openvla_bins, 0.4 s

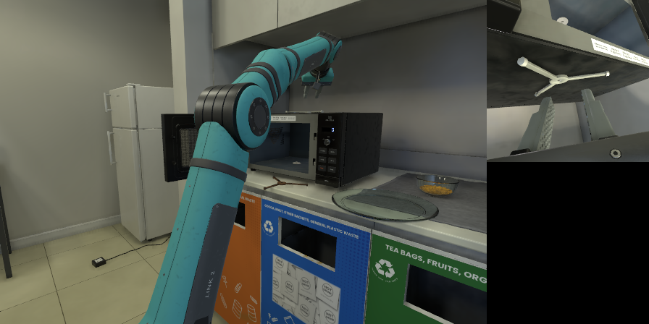R 274 -272 1061, 2 47 88, -100 0 2, 34. Base. Camera 1187, -1 -98 -17

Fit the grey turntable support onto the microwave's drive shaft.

154 151 146 129 91 121 78 128 128 128
